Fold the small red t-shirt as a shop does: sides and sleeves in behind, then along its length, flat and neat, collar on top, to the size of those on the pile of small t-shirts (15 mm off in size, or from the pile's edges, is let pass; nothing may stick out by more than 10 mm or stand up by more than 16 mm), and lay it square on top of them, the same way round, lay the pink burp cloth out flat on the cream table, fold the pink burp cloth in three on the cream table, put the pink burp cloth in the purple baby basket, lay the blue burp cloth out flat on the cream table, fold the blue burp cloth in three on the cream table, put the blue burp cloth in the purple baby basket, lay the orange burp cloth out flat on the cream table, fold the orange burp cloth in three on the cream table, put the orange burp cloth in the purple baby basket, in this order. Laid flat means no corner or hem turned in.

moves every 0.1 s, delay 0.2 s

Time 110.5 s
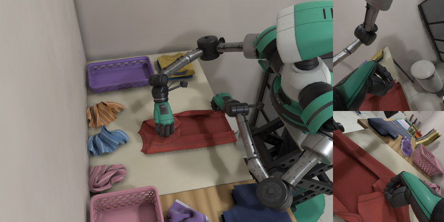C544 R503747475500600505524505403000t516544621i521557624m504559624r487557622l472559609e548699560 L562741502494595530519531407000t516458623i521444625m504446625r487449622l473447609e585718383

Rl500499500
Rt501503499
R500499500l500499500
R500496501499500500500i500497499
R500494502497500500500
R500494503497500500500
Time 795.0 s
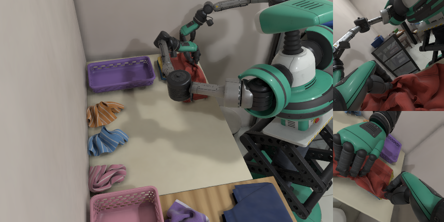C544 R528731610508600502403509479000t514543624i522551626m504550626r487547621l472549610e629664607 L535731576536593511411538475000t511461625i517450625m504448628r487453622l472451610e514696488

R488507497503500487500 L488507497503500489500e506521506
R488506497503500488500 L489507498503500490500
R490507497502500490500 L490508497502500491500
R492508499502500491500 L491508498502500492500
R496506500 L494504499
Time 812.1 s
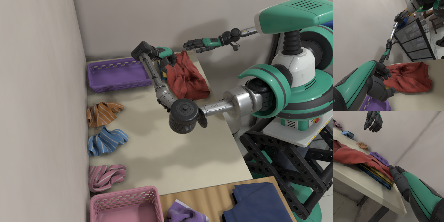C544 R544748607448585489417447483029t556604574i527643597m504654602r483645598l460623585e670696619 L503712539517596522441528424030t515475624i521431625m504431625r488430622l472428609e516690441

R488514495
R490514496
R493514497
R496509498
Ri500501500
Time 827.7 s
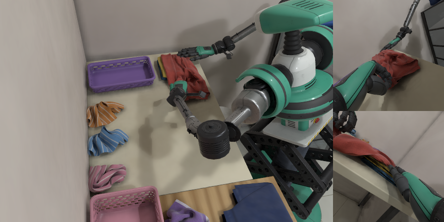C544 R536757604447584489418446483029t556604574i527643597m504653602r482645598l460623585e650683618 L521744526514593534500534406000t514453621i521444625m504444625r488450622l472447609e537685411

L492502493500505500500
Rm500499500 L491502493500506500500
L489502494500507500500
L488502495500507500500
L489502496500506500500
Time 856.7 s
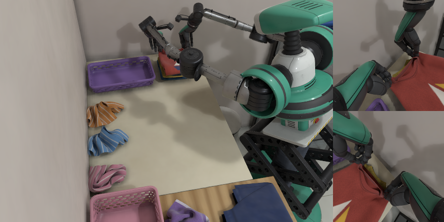C544 R523732609505594466450531581000t514541624i518553626m504552625r487547622l472549609e617704602 L493731602515599493487495401000t514453621i521444625m504444625r488450622l472447609e526687512

R495500499501499502500 L497500501503499500500
R496500499501499502500 L497500501503499500500
hold
hold
R500499500
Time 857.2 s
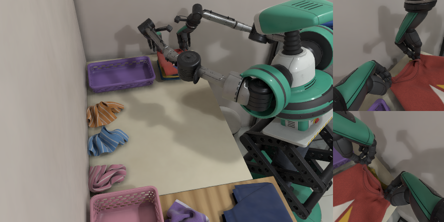C544 R520732609502595469447528580000t514541624i518553626m504552625r487547622l472549609e616704601 L491732603514599500489501401000t514453621i521444625m504444625r488450622l472447609e523688509

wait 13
R500501500 L500501500
R500503500 L500503500
R500505499 L500505500
R500505500 L500504500t503488495
Rt503516494i502488496m501496498r500503500l500503500 L501502501t502493498i499509497m500504498r500498500l500499500
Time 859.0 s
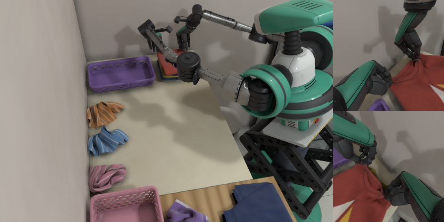C544 R520733609502595469446527580000t514541624i518553626m504552625r487547622l472549609e616704601 L491733603514599500489502401000t514453621i521444625m504444625r488450622l472447609e523689509

R499500502t502506498i502496498m500500499r500506500l500505500 L501499502t501504501i500502499m500500499r500494500l500495500
R499499502t501493500i502506499m500508499r500511500l499515501 L501498503t501513503i500497500m500496500r500490500l500491500
R498499502t500498500i501502499m500503499r500506500l500505500 L501498504i500499500m500498500r500494500l500494500
R498500502t500492501i500506499m500507500r500508500l501507500 L500498503t501516503i500493500m500493500r500492500l500493500
R498500503t500496501i500503500m500503501r500504500l501502499 L500498503t500506501i500497500m500497500r500497500l500497500
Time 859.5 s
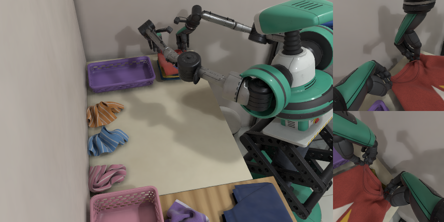C544 R520734610502595469447528580002t515539624i521556626m504556625r487555622l471559610e616704600 L491733604514599500489502401003t515460623i521443625m504442625r488442622l472441609e524689510

R498499503t500491500i500508500m500508500r500509500l500508500 L500498503t500507500i500493500m500493500r500493500l500492500
R499498502t500498500i500502500m500502500r500502500l500503500 L501498503501500500500t500501500i500498500m500498500r500498500l500497500
R500494502504500502500t500494500i500506500m500506500r500506500l500507500 L501494503504500500500t500504500i500496500m500496500r500496500l500495500
R500490502507500505500t500498500i500502500m500502500r500502500l501502500e508498507 L499491502508500499500t500502500l500498500
R500485501508500505500t500495500i500504500m500504500r500505500l500504500 L500486500509500499500t500502500i500497500m500497500r500497500l500497500
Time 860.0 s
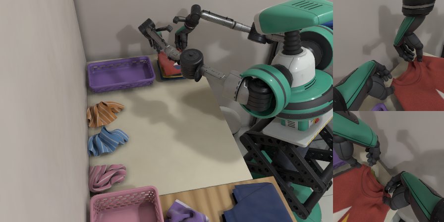C544 R519734611502595469446527580016t515531624i521562625m504563625r487563622l472565610e615703600 L491732606514599501489503401021t515471624i521436626m504435625r488435622l472433609e527688513

R501481501507500504500t500497500 L500482499509500499500e487497480
R501474498504500503500i500502500 L501475498t500501500e491491487
R501469497502500501500 L501470496e496487494
R502472496502496500500 L501472494500502500500e498488496
R504478495503491501500 L499477489501503500500e496491492
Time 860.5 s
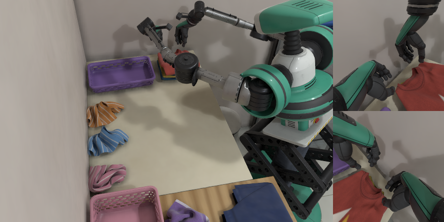C544 R518724611495598480445514582025t515526625i521567625m504567625r487568622l472569610e617701603 L491723606515598514489516402026t515473624i521433625m504432625r487432622l472430609e521687505

R508485495503488501500 L496484480501504500500e490496482
R511486495504486502500 L494485470501505501500
R516489494505485501500 L492489461500506501500
R519488494505484501500 L490488455501507501500
R520490494505484502500 L491490452501507501500
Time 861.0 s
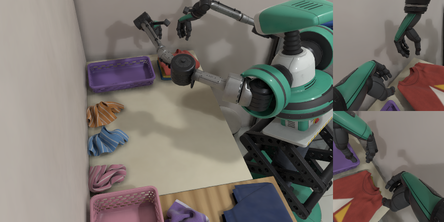C544 R522714609496599485430508571026t515526625i521567625m504567625r487568622l472569610e620698605 L489713596515598514482517403026t515474624i521433625m504432625r487432622l472430609e517683497

R520493494505484502500 L492492452501506501500
R518495493505484502500 L493493455501506501500e494501462
R515496493504484503500 L495493457502506500500e496500464
R514497493504485504500 L496493460503506500500
R513498493504485505500 L497495461503506501500
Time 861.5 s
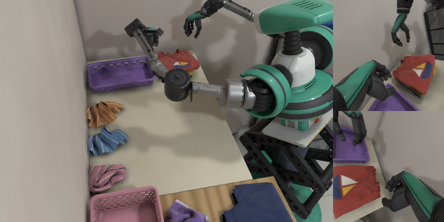C544 R532710606496600494412499548026t515526625i521567625m504567625r487568622l472569610e631701611 L485708572514598515471519406026t515474624i521433625m504432625r487432622l472430609e511685476

R512498493503486505500 L498495463503505501500
R511498494503487505500e518504505 L498495464503505501500
R510498494503488504500 L498496466503505501500
R509499494502489504500 L499497468503504501500
R508499495502489504500 L500497470502504500500
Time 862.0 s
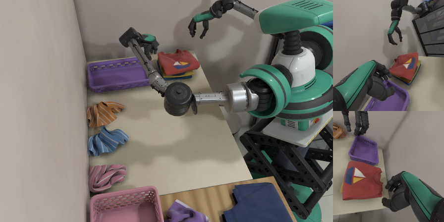C544 R539710603488599499403488523026t515526625i521567625m504567625r487568622l472569610e641705614 L484705552513597520462524411026t515474624i521433625m504432625r487432622l472430609e511686458

R508499495502489504500 L500497472502504500500
R507499495502490504500 L500498473502504501500
R506500494502491503500 L500499475502503501500
R504499496501495502500 L500499484501502500500
R502500499500498501500
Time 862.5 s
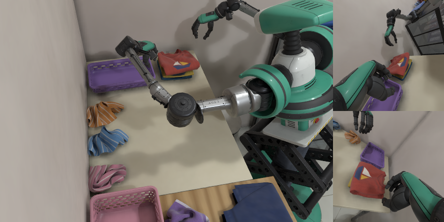C544 R542709600481598500402481504026t515526625i521567625m504567625r487568622l472569610e648707616 L484704537513596524455527415026t515474624i521433625m504432625r487432622l472430609e514688446

hold
hold
R497499497500500496500
R493498494500499492500
R491497492500497490500
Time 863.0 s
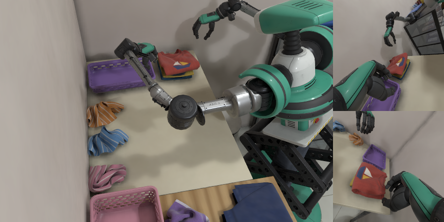C544 R543709600480598500402480500026t515526625i521567625m504567625r487568622l472569610e650708616 L484704534513596524454528415026t515474624i521433625m504432625r487432622l472430609e515688443

R490497491500497489500
R490497490500497488500
R490497491500497488500
R491498492500497489500
R492499493500498491500
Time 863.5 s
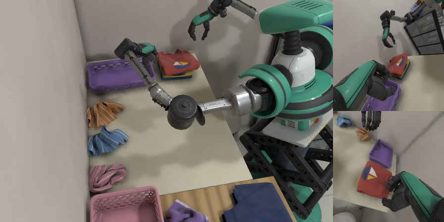C544 R539708595500600500400500496026t515526625i521567625m504567625r487568622l472569610e637702614 L484704534513596524454528415026t515474624i521433625m504432625r487432622l472430609e515688444

R495499496500499495500
hold
R501499500
hold
Ri500501500
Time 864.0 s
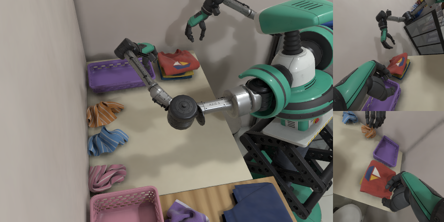C544 R537708593511599500401511493026t515526625i521567625m504567625r487568622l472569610e629697611 L484704534513596524454528415026t515474624i521433625m504432625r487432622l472430609e515688444

Rt515506500i500511501m500505502
Rt539523492i502533498m500519504r500512502l499505500
Rt549543477i504557486m500551500r498540500l496516499
Rt535556462i505557476m501575479r497556490l491537489
Rt503558456i504541474m501561474r496556478l490543480
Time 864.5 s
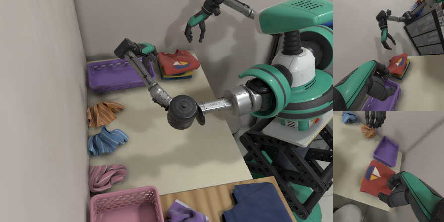C544 R537708593510599500401511493031t543539622i522590626m504580629r487576623l471572610e629697611 L484704534513596524454528415026t515474624i521433625m504432625r487432622l472430609e515688444

Rt491537470i502519484l493533479
Rt491515488i501508492m500510490
Rt492504499i500503497m500504496r499508492l499507493
R501499499
R507498496501499496500t495502500r500504496
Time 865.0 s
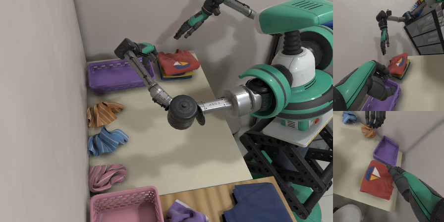C544 R537708593510599500401510493030t561602574i527642598m504652604r483640603l461620588e629697611 L484704534513596524454528415026t515474624i521433625m504432625r487432622l472430609e515688444

R514497493501499492500
R517496492501498490500
R518496492501498489500
R517496492501498489500e497489499
R517497491501498488500e498484500
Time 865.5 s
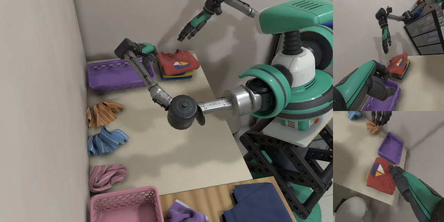C544 R543707591521598502403522492029t555604575i527643597m504653602r482645598l460623585e628695611 L484704534513596524454528415026t515474624i521433625m504432625r487432622l472430609e515688444

R517497492501498487500e498481500
R517497492501498486500e498480499
R515497493501497486500e496479497
R514498495501497485500e495480496
R513500496501498485500e493481495
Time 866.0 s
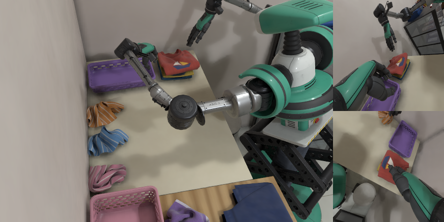C544 R553706587543590506411544490029t555604575i527643597m504653602r482645598l460623585e627687610 L484704534513596524454528415026t515474624i521433625m504432625r487432622l472430609e515688444

R511501497502498485500e493482494
R510501498502497484500e489482491
R509502497502497484500e489484490
R507502498502497485500e488485489
R506503498502497486500e488487489
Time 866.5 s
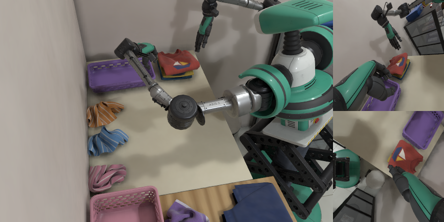C544 R560706586567573512428568488029t555604575i527643597m504653602r482645598l460623585e623677607 L484704534513596524454528415026t515474624i521433625m504432625r487432622l472430609e515688444

R504504498502497488500e489487489
R502506498502498491500e491487490
R501511498501499495500e498492495
R501519498e501495499
R502527499e502496501
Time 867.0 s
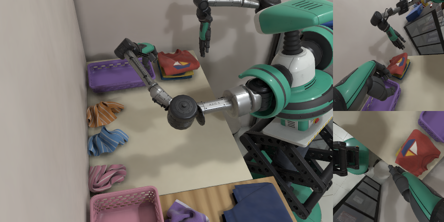C544 R563708585581556517445583489029t555604575i527643597m504653602r482645598l460623585e618670602 L484704534513596524454528415026t515474624i521433625m504432625r487432622l472430609e515688444

R501531500e502501502
R500534500e501508503
R500532499
R501520499
R501507500
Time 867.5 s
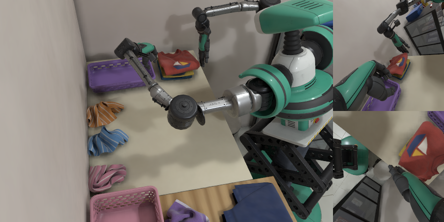C544 R563723585581556517446583488029t555604575i527643597m504653602r482645598l460623585e618670602 L484704534513596524454528415026t515474624i521433625m504432625r487432622l472430609e515688443

hold
hold
R498500499
R496500499
R495499499
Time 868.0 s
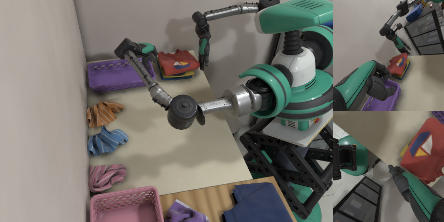C544 R564727585581556517445583488029t555604575i527643597m504653602r482645598l460623585e618672603 L484704534513596524454528415026t515474624i521433625m504432625r487432622l472430609e515688443

R495499499
R495500498
R494500498
R494500498
R493500498
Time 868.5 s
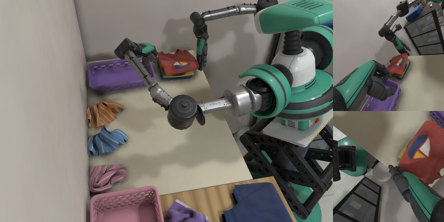C544 R561727584581556517445583488029t555604575i527643597m504653602r482645598l460623585e616673601 L484704534513596524454528415026t515474624i521433625m504432625r487432622l472430609e515688443

R493500498
R494499498
R495499499
R495499499
R495500498
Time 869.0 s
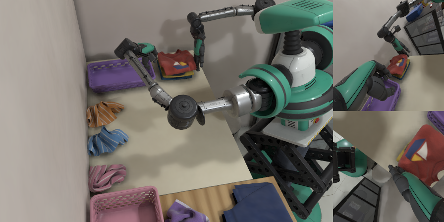C544 R557727583581556517445583488029t555604575i527643597m504653602r482645598l460623585e613674598 L484704534513596524454528415026t515474624i521433625m504432625r487432622l472430609e515688443

R496500498
R497500499
hold
hold
hold
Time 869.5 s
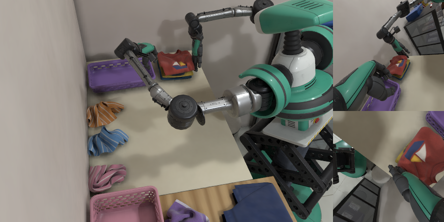C544 R555727583581556518445583488029t555604575i527643597m504653602r482645598l460623585e611674596 L484704534513596524454528415026t515474624i521433625m504432625r487432622l472430609e515688443

R503496501
R504494501
R503495500
hold
hold
hold
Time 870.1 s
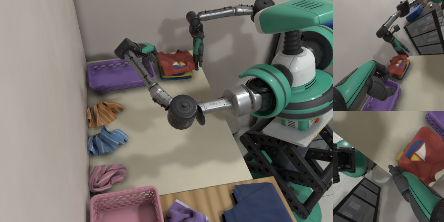C544 R556725583581556518445583488029t555604575i527643597m504653602r482645598l460623585e612673597 L484704534513596524454528415026t515474624i521433625m504432625r487432622l472430609e515688443

hold
L506507503502497499500t500501500i500499500m500499500r500499500l500499500
L511514506503495498500t500503500i500497500m500498500r500497500l500497500
L513517508504494498500m500498500
L513517510505493497500t500503500m500498500
L514519513505492497500t500503500i500498500m500497500r500498500l500498500
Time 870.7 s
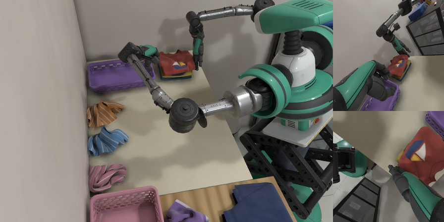C544 R556725583581556517445583489029t555604575i527643597m504653602r482645598l460623585e612673597 L487708536513595528459531414029t515475624i521431625m504431625r487430622l472428609e516689441

L515521514505491497500i500498500r500498500
L516522516506491496500t500503500i500497500m500497500r500497500l500497500
L517522517506491496500
L517521519506492496500t500503500i500497500m500497500r500497500l500497500
L516519521506493497500
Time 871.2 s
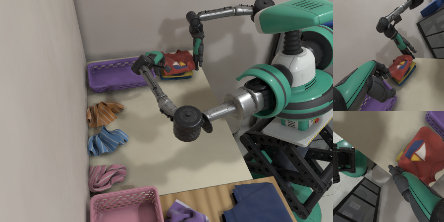C544 R556725583581556517445583489029t555604575i527643597m504653602r482645598l460623585e612673597 L494718544514591539474541412037t515479624i521427626m504427625r487427622l472425609e519691434

L515518522506494498500t500503500i500497500m500497500r500497500l501497500e499503502
L514517522505494498500
L511515520505495498500t500502500m500498500r500498500l500498500
L509516517504496498500
L505517514
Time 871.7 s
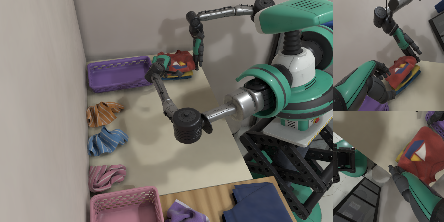C544 R556725583581556518445583489029t555604575i527643597m504653602r482645598l460623585e612674597 L502728556513586549487550415044t515483624i521423626m504423625r487423622l473421609e519694434

L503516512501499500500
L501510508
hold
hold
hold
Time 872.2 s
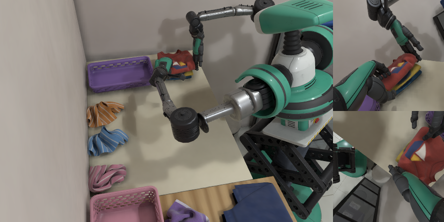C544 R556725583581556518445583488029t555604575i527643597m504653602r482645598l460623585e612673597 L504735563513585552491553416045t515483624i521423626m504423625r487422622l472420609e517698438

hold
L501501500t500499500i500501500m500501500r500501500l500501500
L501503501t500498500i500502500m500502500r500502500l500502500
L500504502t501495500i500503500m500501500r500506500l500506500
L500503502t500498500m500502500r500502500l500501500
L501502502t500498500m500501500r500505500l500505500
L501501503t500494499i499504499m500503499r500505500l500505500
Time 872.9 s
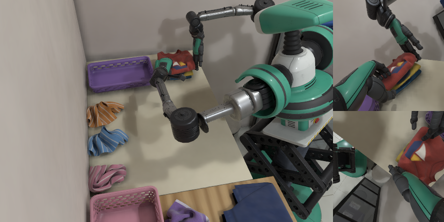C544 R556725583581556517445583489029t555604575i527643597m504653602r482645598l460623585e612673597 L504736563512585552490553416042t515481624i521425626m504424625r487425622l472423609e517698439

L500501504t500497500i500504500m500504500r500503500l500503500
L500501504i500502500m500501500r500503500l500502500
L500501504t500495499i500503500m500502500r500503500l500502500
L500500504t500497500i500504500m500504500r500504500l500504500
L501500504t500497500i500505500m500509500r500505500l501506500
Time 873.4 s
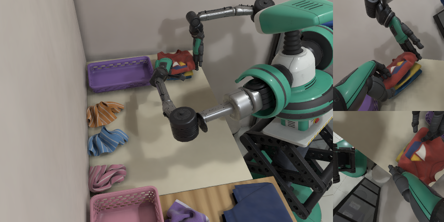C544 R556725583581556518445583489029t555604575i527643597m504653602r482645598l460623585e612673597 L504738565513585552490553416033t515477624i521429625m504428625r487430622l472428609e517699440

L501501504t500498501i500504500m500504500r500505500l501506500
L501501502i500505500m500505500r500505500l500506500
L500502499t500497500i500505500m500505500r500505500l500506500
Lt500495500i500505500r500505500l500506500
Lt500495500i500505500m500505500r500506500l500506500
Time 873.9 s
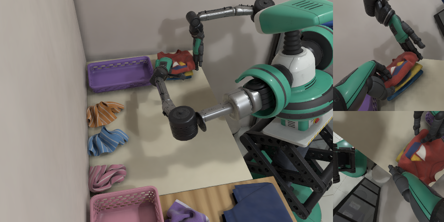C544 R556725583581556518445583489029t555604575i527643597m504653602r482645598l460623585e612673597 L504738567512585552491553416023t515473624i521436625m504434625r487438622l473436610e516699442

Lt500495500i500505500m500505500r500506500l500506500
Lt499495500i500506500m500505500r500506500l500506500
L500498500t499494500i500506500m500506500r500506499l500506500
L500495500t499494500i500507500m500506500r500507499l500505500
L500493500t500493499i500508499m500507499r500506500
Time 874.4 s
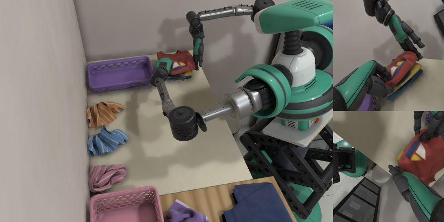C544 R556725583581556517445583489029t555604575i527643597m504653602r482645598l460623585e612673597 L504738566512584552490553416011t516467625i521442626m504441626r487445622l472446610e516700442

L499493500t500492499i500509498m500508499
L497495499t500495499m500508499
L496498499t500494498i499505498m500505498
L495499500t500488497i499508498
L495500500t501482495i498509497m501504497
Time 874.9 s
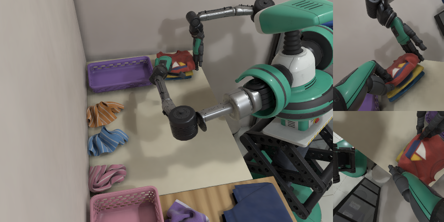C544 R556725583581556517445583489029t555604575i527643597m504653602r482645598l460623585e612673597 L503736566512585552491553416004t515467626i522447626m503447627r487453622l472451610e516699442

L494500500t501480494i498511496m501505497
L494499500
L496499500
hold
hold
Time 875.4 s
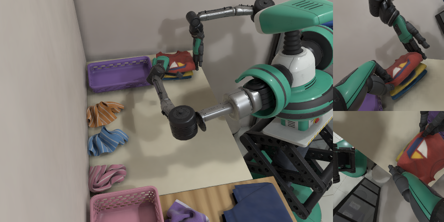C544 R556725583581556518445583489029t555604575i527643597m504653602r482645598l460623585e612673597 L500736566513585552491553416003t515466626i521448626m503448626r487453622l472451610e516699442

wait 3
L501501500t502475491i499514494m501507496
L502502500t503470489i499517493m501509496
L503503500t503470488e500498499
L503504499e500497499
L503504499m501509495
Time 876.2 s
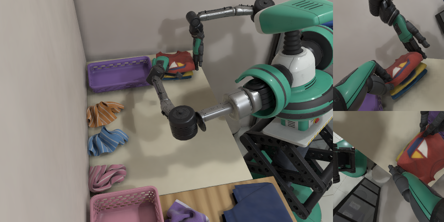C544 R556725583581556518445583489029t555604575i527643597m504653602r482645598l460623585e612673597 L501736566512585552491553416002t515464626i519446626m504447627r487453622l472451610e516700443

L503503500
L502502501t503478492i502514495m501506497r500498500l500498500
Lt501487496i502507497m501502498r500495499l500496500
L501500502t500500499i502495500m501494499r500491500l500490500
L502499502t500495499i500500499m500500499r500495500l500495500
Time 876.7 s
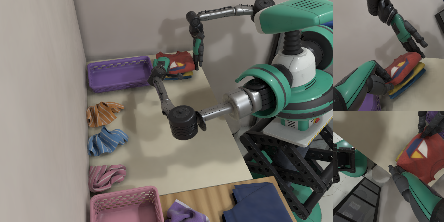C544 R556725583581556518445583489029t555604575i527643597m504653602r482645598l460623585e612673597 L501737566512584552491553416003t515464626i520446627m504447627r487452622l472450610e516699442

L501498502t500500498i500496498m500496498r500492500l501494500
R502499501 L501498500t500499498i500499498m500499499r500497500
R509498502 L501496493t499505498i500493498m500492499r500492500l500492500
R517498504 L501494485t499503499i500495499m500495500r500497500l500496500
R517498505 L501491483t499508500i500492500m500492500r500492500l500493500
